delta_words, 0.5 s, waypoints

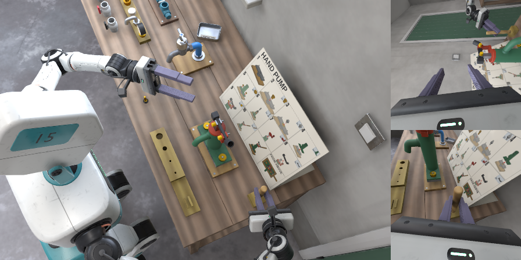R 235 1263 276, -5 64 76, 100 -1 7, 20. L -8 1029 540, 90 -13 -41, 7 98 -16, 75. Base. Camera 1375, 1 93 37, 100 -1 0

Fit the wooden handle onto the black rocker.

R left 49 up 190 away 25 tipaway 20 tipleft 9 close 10 B500500500
